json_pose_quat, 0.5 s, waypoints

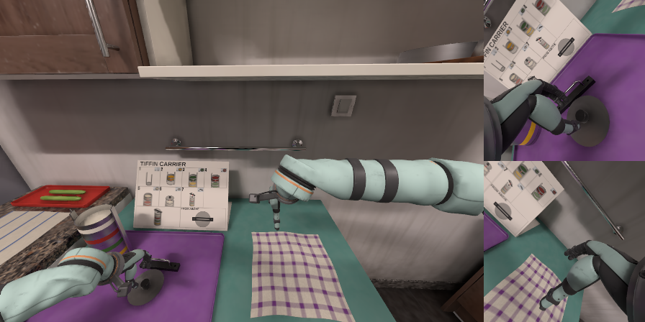R 526 -71 245, 0 0 -100, 100 0 0, 81, tips 13 -10 103, 18 89 104, 3 90 105. L 442 317 70, -1 0 -100, -100 3 1, 40, tips 13 -13 104, 18 -66 105, 3 -65 105. Base. Camera 170 5 578, 90 4 -43, 4 -100 -1
{"right": {"position": [0.526, -0.071, 0.245], "rotation": [0.000, -0.707, -0.707, 0.001], "gripper": 0.081, "thumb": [0.013, -0.010, 0.103], "index": [0.018, 0.089, 0.104], "middle": [0.003, 0.090, 0.105]}, "left": {"position": [0.442, 0.317, 0.070], "rotation": [0.004, 0.697, -0.717, -0.004], "gripper": 0.040, "thumb": [0.013, -0.013, 0.104], "index": [0.018, -0.066, 0.105], "middle": [0.003, -0.065, 0.105]}, "base": [0.000, 0.000, 0.000]}

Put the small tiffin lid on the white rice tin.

{"right": {"position": [0.525, -0.072, 0.245]}, "left": {"position": [0.442, 0.317, 0.030], "gripper": 0.033, "thumb": [0.013, -0.016, 0.105], "index": [0.018, -0.062, 0.105], "middle": [0.004, -0.062, 0.105]}, "base": [0.000, 0.000, 0.001]}
